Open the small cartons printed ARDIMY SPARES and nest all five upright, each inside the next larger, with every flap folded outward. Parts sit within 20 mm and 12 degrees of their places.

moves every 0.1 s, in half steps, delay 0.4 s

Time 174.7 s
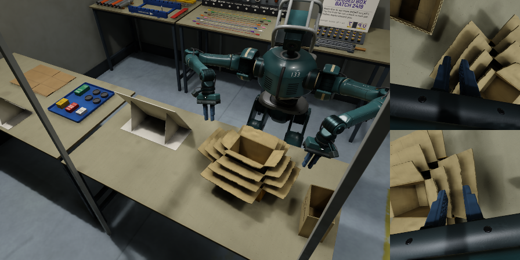C543 R509722503503587451420531551030e489688600 L611729429473595486404475512015e694674470

R493478508502500494539 L529514474500428479505
R494480506502498494500e503490505 L529514474496430480500e463502490
R494484506502500494530 L529516476494432479505e461508490
R496486505501500496500 L529516476491434481500e462514488
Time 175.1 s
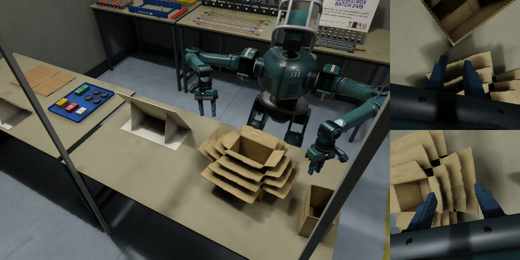C543 R508717505508588453422535552066e489688602 L617733423496599487410491458026e686671468

R496490505 L524512478489444482500e469518490
L512506487493468489500e481512494
hold
R500500500
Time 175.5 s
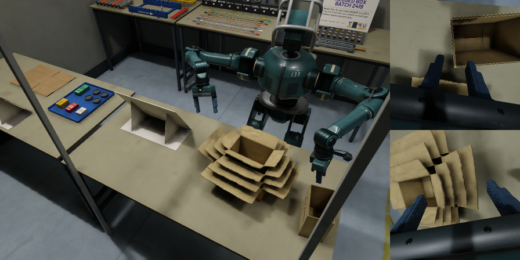C543 R507712507512588454423538552102e490686602 L624736418519597488443501418036e677671466

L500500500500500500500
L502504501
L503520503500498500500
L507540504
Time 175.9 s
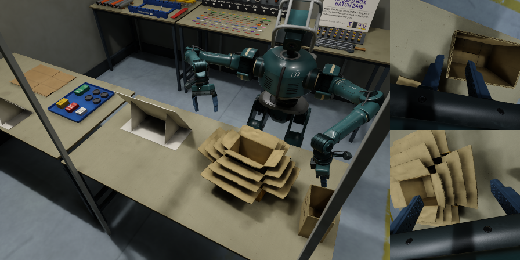C543 R506711507512588454424538552110e490686603 L626737416527596489461500408036e672673465

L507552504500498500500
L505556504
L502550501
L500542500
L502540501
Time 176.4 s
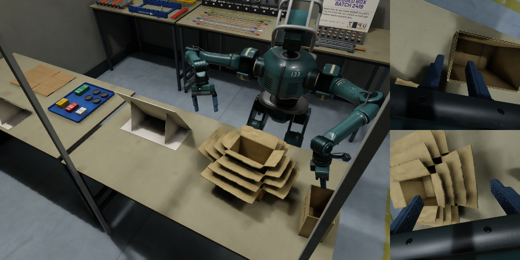C543 R506711507512588454424538552110e490686603 L627741416528595489463500407036e673675464

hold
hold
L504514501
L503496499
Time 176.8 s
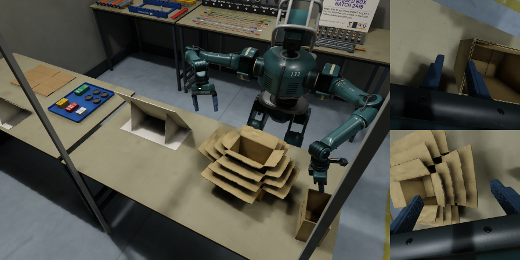C543 R506711508512588454423538552110e490686603 L627749416527595487463498407035e673678463

L496480492
L490472486504502499500
L483496482504502499500
L479534479504502499500
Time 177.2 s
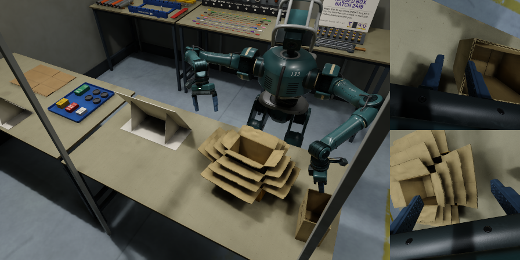C543 R506711508512588454423538552110e490686603 L628749416527595487463498407036e673678463

L488548484
L495544494
L500538500
L500536500
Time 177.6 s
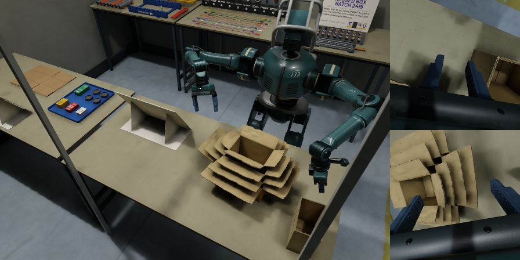C543 R506711507512588454424538552110e490686603 L626746414528596490462501407036e669678463

L500522500
hold
hold
L500482500
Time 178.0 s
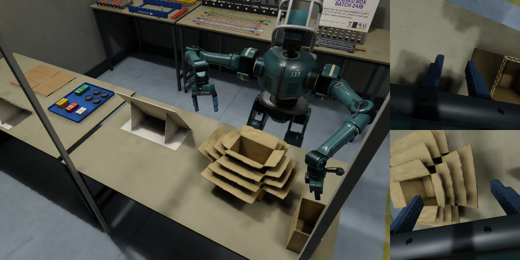C543 R506711507512588454423538552110e490686603 L624756412528596491462502408036e666684461

L500462500
L497448497500502500500
L490446491
L472454470500504500500
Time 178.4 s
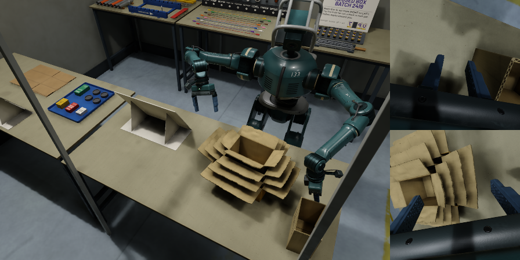C543 R506711507512588454424538552110e490686603 L624759412528596491462502408036e665685461

L454470454497506501500
L453490456497506501500
L463508463498504499500
L479526479498502499500
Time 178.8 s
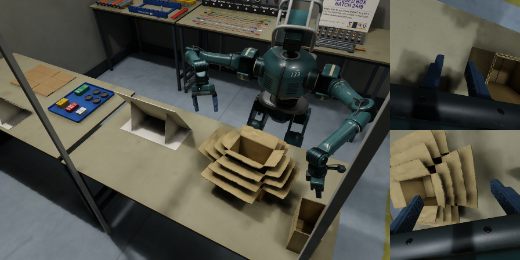C543 R506711507512588454424538552110e490686603 L623749411528596491461502408036e665681462

L492538493
L501540498
L500534500
L500520500
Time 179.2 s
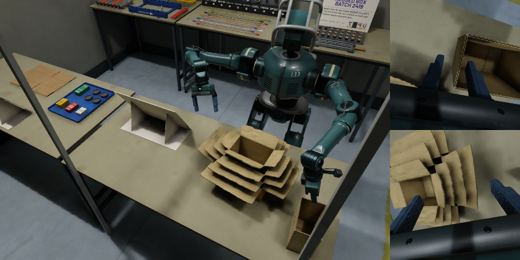C543 R506711507512588454424538552110e490686603 L614745402527596489458501409036e650685463

hold
hold
L500500500
L500500500500500500464
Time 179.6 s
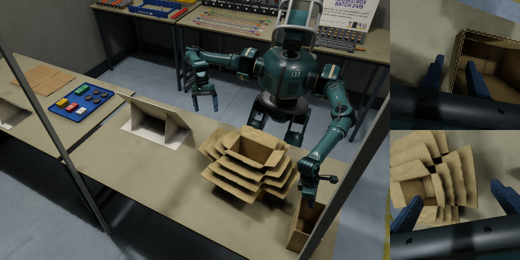C543 R506711507512588454423538552110e490686603 L613753401527596488457501410036e648689463

hold
hold
hold
hold
hold
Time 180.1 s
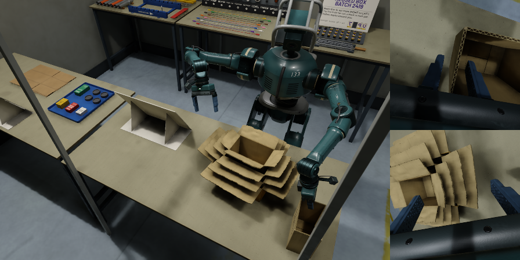C543 R506711507512588454424538552110e490686603 L613754401527596488457501410032e648690462

hold
hold
L500478500500500500500
L500452500
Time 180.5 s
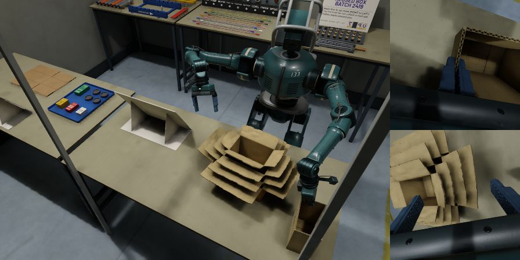C543 R506711507512588454424538552110e490686603 L613754401527596488457501410004e648690462

L500422500
L500402500
L499390502500502500500
L498386508500506500500
L495394528498520499500e522432515
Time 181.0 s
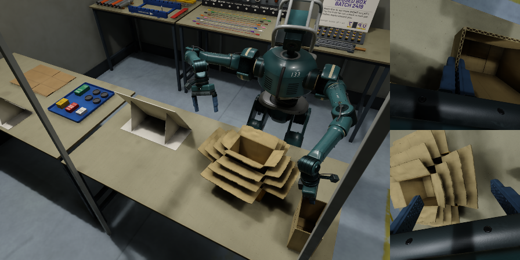C543 R506711507512588454424538552110e490686603 L613749401527596488457500410003e649687463

L493406548498534499500
L492416558500542500500
L487420561502546501500
L483424560502546501500
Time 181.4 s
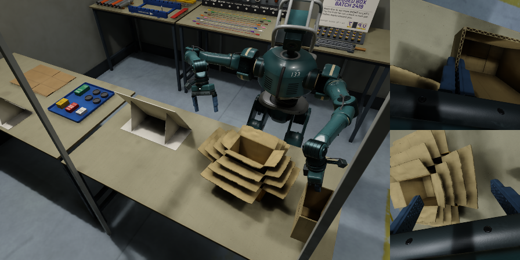C543 R506711507512588454424538552110e490686603 L613725402526596487455500410003e648677465

L481424559500546500500
L480424557500546500500
L479426554500548500500
L474436555500550500500
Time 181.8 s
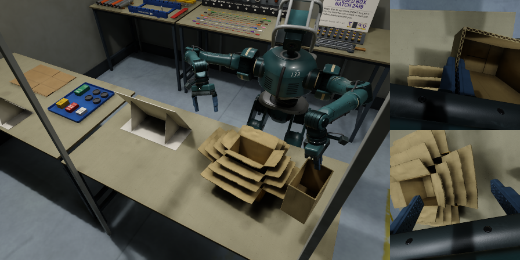C543 R506711507512588454424538552110e490686603 L611706414521596479430500428003e659663469

L468450555500550500500
L464474556500550500500
L462496555500550500500
L460514552502550501500e508500501
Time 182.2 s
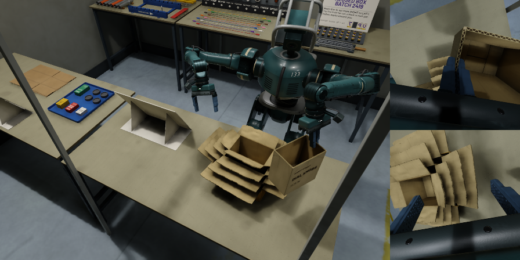C543 R506711507512588454424538552110e490686603 L606689426513596473409500458003e664655474

L456524553502552501500e503504497
L449528555499552502500e497508495
L447528555499550502500
L445528554502548501500
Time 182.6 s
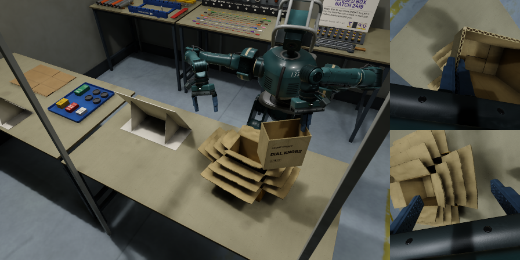C543 R506711507512588454424538552110e490686603 L598683439502595470400501496003e666652476

L446526552502546501500
L455522542500538500500
L467514531500528500500
L483508515502514501500
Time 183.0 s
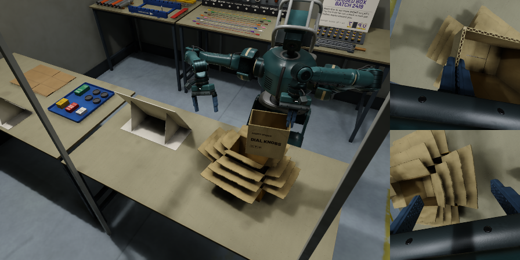C543 R506711507512588454424538552110e490686603 L587688451490595472406501535003e666653475

L496502505
hold
L500498500499500502500
hold
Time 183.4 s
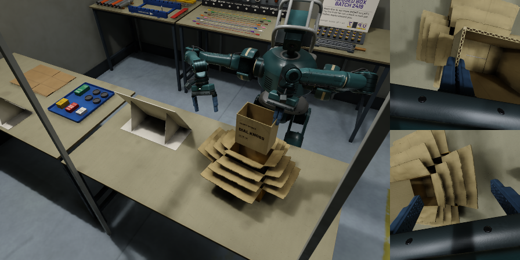C543 R506711507512588454424538552110e490686603 L577693460483596476420501560003e660655474

L500502500
L498520499500498500500
L496542501500496500500
L496564501500496500500
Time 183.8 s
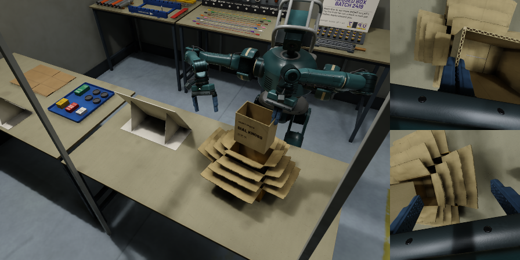C543 R506711507512588454424538552110e490686603 L577694461482596477421500562003e660656473

L495578503500496500500
L496586501e496524486
L497588501
L501590503503500499500
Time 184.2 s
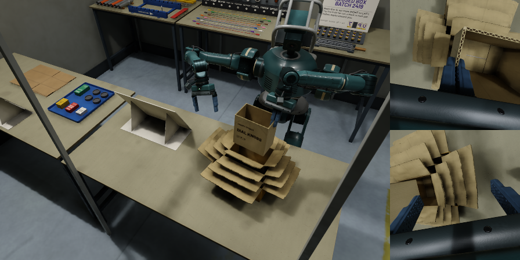C543 R506711507512588454424538552110e490686603 L576698461482595476420500561003e660657472

L500586500
L500586500
L500582500
L496572499
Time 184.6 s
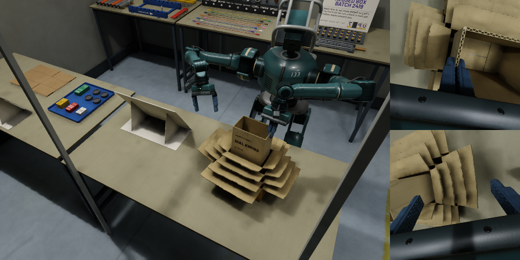C543 R506711507512588454424538552110e490686603 L575717461483595475419501559003e660663469

L490554497
L483532493
L480512491e480502502
L478504491
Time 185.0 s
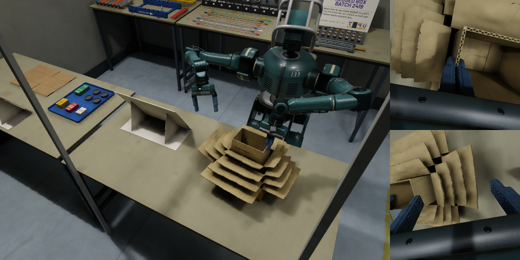C543 R506711507512588454424538552110e490686603 L575736461483596476419501559003e658671466

L476504490
L476504490
L478504491
L480504491499500502500
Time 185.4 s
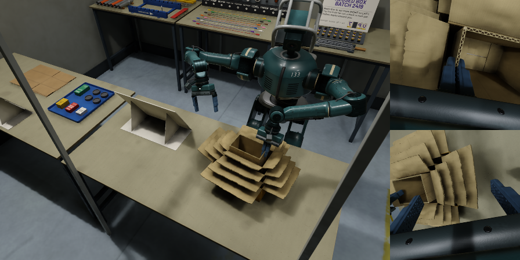C543 R506711507512588454424538552110e490686603 L572744459483596476419500559003e654674465

L483506493
L493506496
L503506499
L516504501
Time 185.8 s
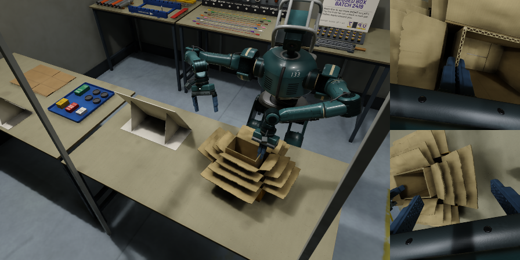C543 R506711507512588454424538552110e490686603 L567745457483596476419501559003e649676465

L526502504
L526508504
L518514504
L510516501
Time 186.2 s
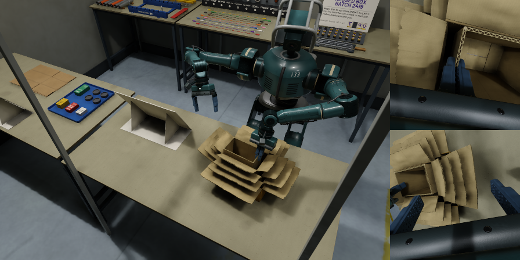C543 R506711507512588454424538552110e490686603 L565746456483596476419500559003e648677465

hold
hold
L503508499502500494500
L501502498
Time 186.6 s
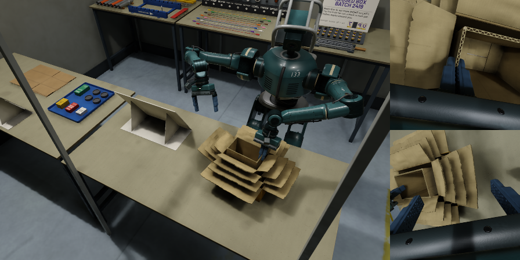C543 R506711507512588454424538552110e490686603 L569747457481595475419499559003e653677464

L502500501502502492500
L503498505502502492500
L506498508
L509500511501502496500
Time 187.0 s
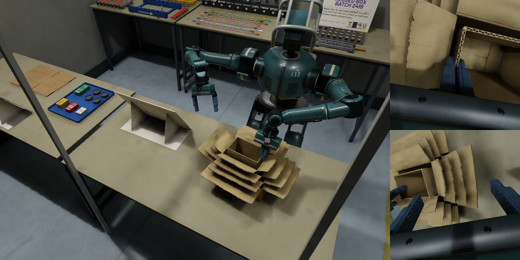C543 R506711507512588454424538552110e490686603 L570747457481595476419499559003e653677464

L508502509
L506506506
L505508504
L501510503
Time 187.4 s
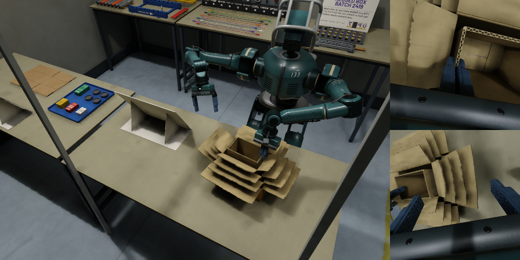C543 R506711507512588454424538552110e490686603 L570747458485596478420501559003e651676465

L501512503
L501512503
hold
hold
